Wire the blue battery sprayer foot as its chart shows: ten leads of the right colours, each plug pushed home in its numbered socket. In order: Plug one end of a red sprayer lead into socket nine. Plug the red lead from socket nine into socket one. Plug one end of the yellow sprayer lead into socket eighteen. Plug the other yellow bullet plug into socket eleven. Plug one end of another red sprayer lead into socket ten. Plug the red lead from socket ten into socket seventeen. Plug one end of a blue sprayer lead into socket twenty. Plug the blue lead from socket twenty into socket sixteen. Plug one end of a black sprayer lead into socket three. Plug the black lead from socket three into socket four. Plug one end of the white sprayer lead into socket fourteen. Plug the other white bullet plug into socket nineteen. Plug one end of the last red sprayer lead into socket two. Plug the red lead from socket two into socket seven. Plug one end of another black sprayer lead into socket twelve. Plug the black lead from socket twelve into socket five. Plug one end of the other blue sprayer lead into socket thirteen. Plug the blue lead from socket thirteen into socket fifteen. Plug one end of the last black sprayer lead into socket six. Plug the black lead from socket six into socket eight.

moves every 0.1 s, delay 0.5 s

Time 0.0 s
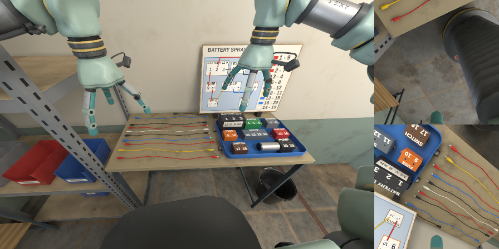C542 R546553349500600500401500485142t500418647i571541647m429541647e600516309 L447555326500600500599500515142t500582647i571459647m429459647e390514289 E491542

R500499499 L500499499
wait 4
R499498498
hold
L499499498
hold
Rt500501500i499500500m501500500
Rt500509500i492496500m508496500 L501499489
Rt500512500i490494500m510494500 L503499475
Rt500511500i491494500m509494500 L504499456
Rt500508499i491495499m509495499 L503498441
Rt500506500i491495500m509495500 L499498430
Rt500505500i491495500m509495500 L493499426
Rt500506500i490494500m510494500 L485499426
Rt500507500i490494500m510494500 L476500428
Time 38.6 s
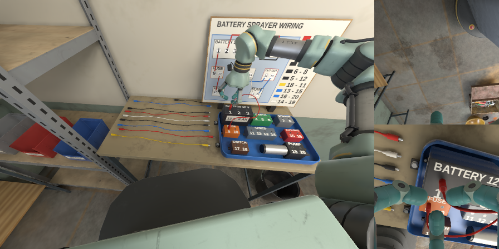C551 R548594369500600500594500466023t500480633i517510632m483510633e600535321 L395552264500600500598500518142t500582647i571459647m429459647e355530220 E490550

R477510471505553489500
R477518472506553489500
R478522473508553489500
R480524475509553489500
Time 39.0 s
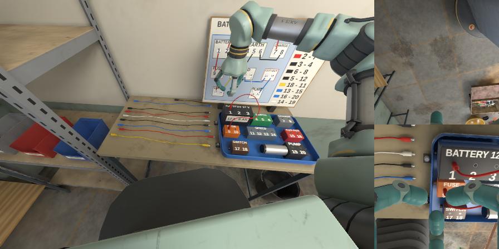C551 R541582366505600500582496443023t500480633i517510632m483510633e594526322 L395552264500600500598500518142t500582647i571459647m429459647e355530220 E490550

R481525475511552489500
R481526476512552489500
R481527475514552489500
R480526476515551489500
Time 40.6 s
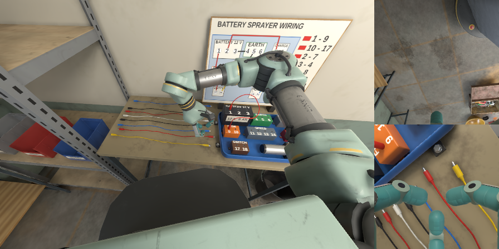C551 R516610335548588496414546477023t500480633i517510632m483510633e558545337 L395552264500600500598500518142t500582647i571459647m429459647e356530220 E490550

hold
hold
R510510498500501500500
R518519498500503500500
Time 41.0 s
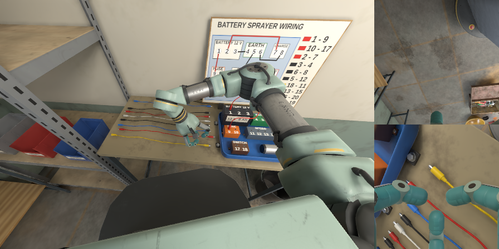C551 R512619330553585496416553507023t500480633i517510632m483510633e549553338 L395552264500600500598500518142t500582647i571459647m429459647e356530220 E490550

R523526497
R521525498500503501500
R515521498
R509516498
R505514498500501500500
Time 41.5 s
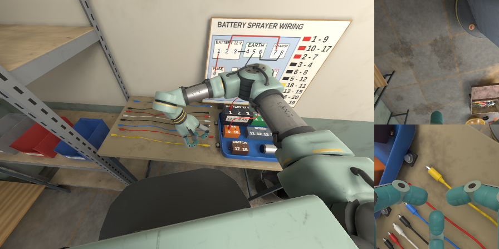C551 R512620330553585496416553508023t500480633i517510632m483510633e549554338 L395552264500600500598500518142t500582647i571459647m429459647e356530220 E490550

R503512499
R503509499
hold
Ri500500501
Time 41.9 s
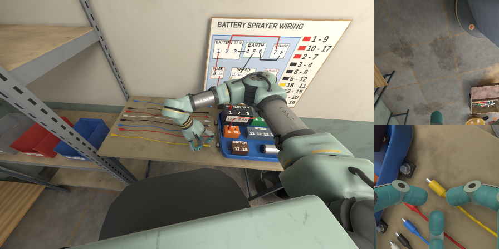C551 R518628329553585494416553510023t500480633i517510632m483510633e555561337 L395552264500600500598500518142t500582647i571459647m429459647e355530220 E490550

Rt500505500i497499501m503499501
Ri496498501m504498501
Rt500505500m504498500
Rt500504500i496498500m505498500
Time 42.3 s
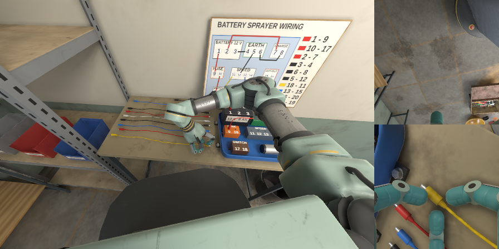C551 R519632329553585493416553511023t500480633i517510632m483509632e556564337 L395552264500600500598500518142t500582647i571459647m429459647e356530220 E490550

R501500499t500504500i495498500m505498500
Rt500502500
Rt500499500i495498500m504498500
Rt500500499i499500500m501499499
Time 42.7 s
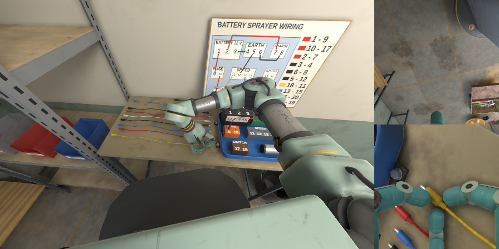C551 R519632329552585493416553511016t500485633i515508633m486508633e556564337 L395552264500600500598500518142t500582647i571459647m429459647e356530220 E490550

Rt500502498i497498497m504498497
Rt500504498i495498496m505498496
hold
hold
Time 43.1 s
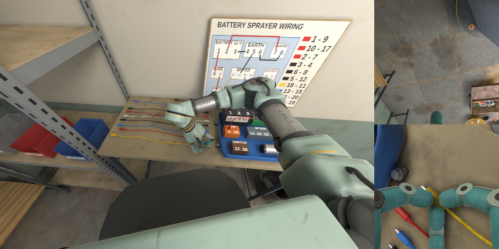C551 R519632329553585493416553511009t500487633i511506633m489506633e556564337 L395552264500600500598500518142t500582647i571459647m429459647e356530220 E490550

R501495499i495498496
R501490499t500501500
R501482499i494498496m506498496
R501476499t500502500m505498497
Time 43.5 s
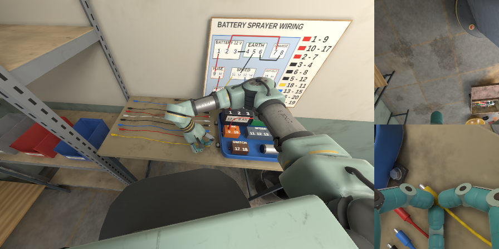C551 R519632329553585493416553511007t500488631i510505633m490505633e556564337 L395552264500600500598500518142t500582647i571459647m429459647e356530220 E490550

R501472499t500503499i495497497m506497496
R501472499i494497497
R501479499
Rm507497496
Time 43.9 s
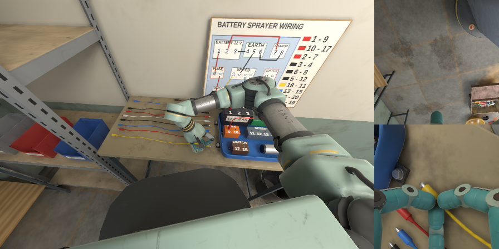C551 R519631329553585493416553511005t500489631i509505632m491504632e556564337 L395552264500600500598500518142t500582647i571459647m429459647e356530220 E490550

Rt500503499i494497496
Ri494498496
hold
hold
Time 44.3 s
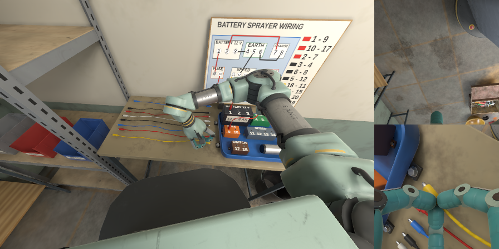C551 R519623329553585493416553511003t500490631i509504632m491504632e556558338 L395552264500600500598500518142t500582647i571459647m429459647e356530220 E490550

R507486497499498511500t500501500i495499497m505498497
R514473493497495522500
R529465487496493535500
R542467481496491542500i494498497m506498497
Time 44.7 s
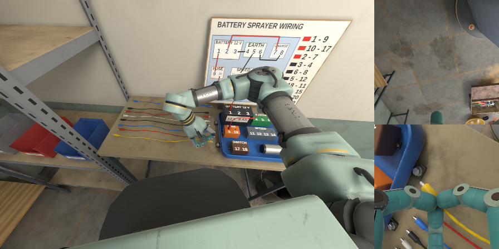C551 R519621329553585493416553511002t500492630i509503632m492503632e557556338 L395552264500600500598500518142t500582647i571459647m429459647e356530220 E490550

R553474478497491546500i494498496m507498496
R559480479498490546500t500502499i493497495m507497495
R561485484499490546500e627524396
R563489490501490545500e612511380
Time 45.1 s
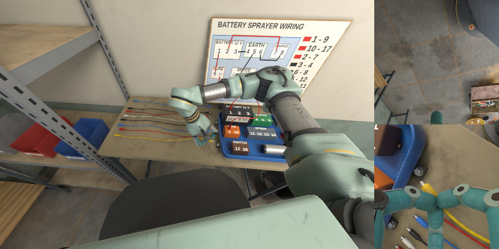C551 R521617328542591493410542508002t500492630i509504632m492503632e563555337 L395553264500600500598500518142t500582647i571459647m429459647e356530220 E490550

R562494497502492542500e589496380
R561499504504493537500
R549508508504496526500
R535516508503498515500
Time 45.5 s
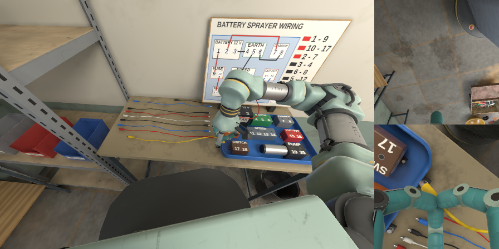C551 R534610322495599491400495497001t500492631i509503633m492503633e601561322 L395552264500600500598500517142t500582647i571459647m429459647e355530220 E490550

R518516506
R508511503i494498496m507498496
Rt500501500i495498497m506498497
hold
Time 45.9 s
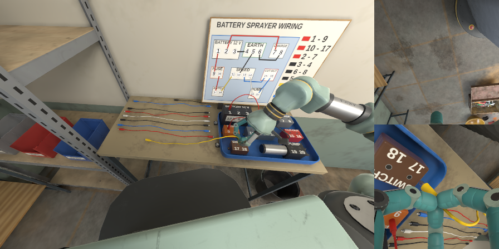C551 R552608321453588489413452487001t500492630i508503632m492503633e632563287 L395552265500600500598500518142t500582647i571459647m429459647e355531221 E490550

hold
hold
hold
R500499499
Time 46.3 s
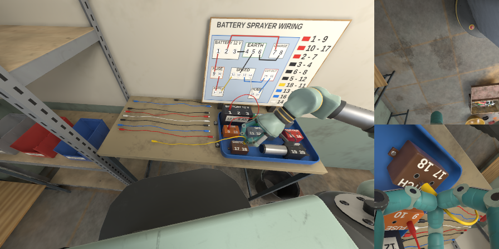C551 R558613323446583491418445485001t500492630i509503633m492503633e637559276 L395552265500600500598500518142t500582647i571459647m429459647e355530220 E490550

R499499499
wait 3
R499501499502500498500
R498503499503501496500i494498496m506498496
R498504499i493498496
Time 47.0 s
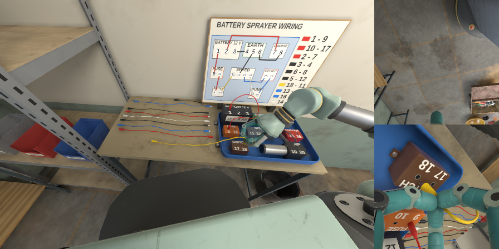C551 R558613323446584491418445486001t500492631i509503633m492503633e637558276 L395552265500600500598500518142t500582647i571459647m429459647e355530220 E490550

R499504499
R500504499
R500504499
R501503499t500502499
R501502499
